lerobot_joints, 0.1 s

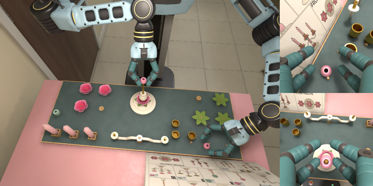R joints 83 28 -79 121 -126 96 -8, 468 -26 212, 56 5 -83, 9 -100 0, 13, tips 19 -16 130, 19 13 129, -19 18 131, -19 -18 131. L joints 63 45 -71 59 117 -57 21, 630 229 72, 30 -65 -70, -91 -42 0, 39, tips 19 28 131, 19 -28 131, -19 -28 131, -19 28 131. Torso joints 686. Base. Camera 783 -6 696, -48 -5 -87, -9 100 -1
{"right_j1.pos": 82.5, "right_j2.pos": 27.6, "right_j3.pos": -79.3, "right_j4.pos": 120.6, "right_j5.pos": -126.4, "right_j6.pos": 96.3, "right_j7.pos": -8.0, "right_grip.pos": 12, "right_thumb_x.pos": 18.6, "right_thumb_y.pos": -16.2, "right_thumb_z.pos": 130.0, "right_index_x.pos": 18.6, "right_index_y.pos": 13.5, "right_index_z.pos": 129.3, "right_middle_x.pos": -18.6, "right_middle_y.pos": 18.0, "right_middle_z.pos": 130.6, "right_ring_x.pos": -18.6, "right_ring_y.pos": -18.3, "right_ring_z.pos": 130.8, "left_j1.pos": 63.2, "left_j2.pos": 45.0, "left_j3.pos": -70.8, "left_j4.pos": 59.4, "left_j5.pos": 117.1, "left_j6.pos": -56.7, "left_j7.pos": 20.6, "left_grip.pos": 35, "left_thumb_x.pos": 18.6, "left_thumb_y.pos": 27.8, "left_thumb_z.pos": 130.9, "left_index_x.pos": 18.6, "left_index_y.pos": -27.8, "left_index_z.pos": 130.9, "left_middle_x.pos": -18.6, "left_middle_y.pos": -28.0, "left_middle_z.pos": 130.9, "left_ring_x.pos": -18.6, "left_ring_y.pos": 28.2, "left_ring_z.pos": 130.7, "t1.pos": 686.0, "forward.pos": 0.0, "left.pos": 0.0, "turn_left.pos": 0.0}

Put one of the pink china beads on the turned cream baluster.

{"right_j1.pos": 81.6, "right_j2.pos": 27.8, "right_j3.pos": -80.4, "right_j4.pos": 120.6, "right_j5.pos": -127.8, "right_j6.pos": 95.3, "right_j7.pos": -7.7, "right_grip.pos": 12, "right_thumb_x.pos": 18.6, "right_thumb_y.pos": -16.0, "right_thumb_z.pos": 130.0, "right_index_x.pos": 18.6, "right_index_y.pos": 14.0, "right_index_z.pos": 129.0, "right_middle_x.pos": -18.6, "right_middle_y.pos": 14.1, "right_middle_z.pos": 129.0, "right_ring_x.pos": -18.6, "right_ring_y.pos": -13.9, "right_ring_z.pos": 129.0, "left_j1.pos": 62.2, "left_j2.pos": 44.2, "left_j3.pos": -70.6, "left_j4.pos": 57.8, "left_j5.pos": 117.4, "left_j6.pos": -56.4, "left_j7.pos": 19.1, "left_grip.pos": 35, "left_thumb_x.pos": 18.6, "left_thumb_y.pos": 28.2, "left_thumb_z.pos": 131.2, "left_index_x.pos": 18.6, "left_index_y.pos": -27.6, "left_index_z.pos": 131.2, "left_middle_x.pos": -18.6, "left_middle_y.pos": -28.5, "left_middle_z.pos": 131.0, "left_ring_x.pos": -18.6, "left_ring_y.pos": 28.5, "left_ring_z.pos": 130.8, "t1.pos": 685.9, "forward.pos": -0.1, "left.pos": 0.1, "turn_left.pos": 0.0}
